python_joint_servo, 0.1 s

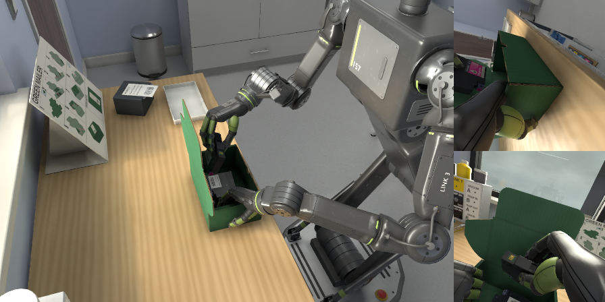R joints 17 12 -31 122 2 -67 44, 495 -23 975, 38 41 -83, 91 -1 41, 14, tips 15 30 124, 22 59 126, 4 59 125, -12 57 122, -27 56 109. L joints 20 30 -33 101 -126 55 109, 493 104 824, 56 -2 -83, 1 100 -1, 5, tips 14 -38 124, 21 -58 124, 4 -58 125, -13 -57 122, -28 -58 109. Torso joints 455. Base. Camera 684 717 1641, -21 -72 -66, -96 29 -1
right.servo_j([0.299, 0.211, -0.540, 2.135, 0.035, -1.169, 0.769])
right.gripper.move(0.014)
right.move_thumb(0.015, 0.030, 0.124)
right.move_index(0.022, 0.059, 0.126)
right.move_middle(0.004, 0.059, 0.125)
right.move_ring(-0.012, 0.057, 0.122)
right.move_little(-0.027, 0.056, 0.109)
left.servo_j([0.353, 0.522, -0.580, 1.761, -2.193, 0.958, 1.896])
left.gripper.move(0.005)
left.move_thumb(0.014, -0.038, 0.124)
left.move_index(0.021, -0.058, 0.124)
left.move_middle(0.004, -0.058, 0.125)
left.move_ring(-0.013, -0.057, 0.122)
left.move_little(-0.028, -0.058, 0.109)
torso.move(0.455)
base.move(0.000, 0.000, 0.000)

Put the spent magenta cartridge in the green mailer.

right.servo_j([0.259, 0.220, -0.582, 2.011, -0.051, -0.955, 0.813])
right.gripper.move(0.000)
right.move_thumb(0.015, 0.047, 0.119)
right.move_index(0.021, 0.049, 0.122)
right.move_middle(0.004, 0.055, 0.123)
right.move_ring(-0.013, 0.055, 0.121)
right.move_little(-0.027, 0.057, 0.109)
left.servo_j([0.338, 0.523, -0.581, 1.751, -2.195, 0.930, 1.872])
left.gripper.move(0.000)
left.move_thumb(0.016, -0.055, 0.118)
left.move_index(0.020, -0.053, 0.122)
left.move_middle(0.004, -0.054, 0.123)
left.move_ring(-0.012, -0.054, 0.120)
left.move_little(-0.028, -0.056, 0.109)
